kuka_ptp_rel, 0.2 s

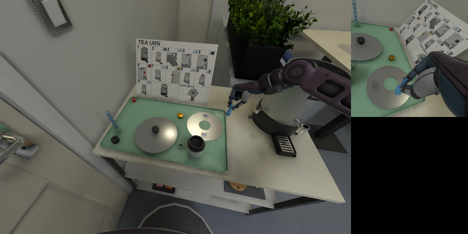R joints 92 53 -90 94 114 -56 -6, 513 -125 175, -22 23 -95, 68 73 2, 0, tips 13 29 104, 14 45 106, 5 36 57, -8 35 51, -18 34 46. Torso joints 569. Base. Head 11 50. Camera 127 13 526, 63 13 -76, 19 -98 0

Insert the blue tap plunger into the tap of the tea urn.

PTP_REL {A1 1.88, A2 6.92, A3 -0.16, A4 5.29, A5 -3.76, A6 0.92, A7 7.99}
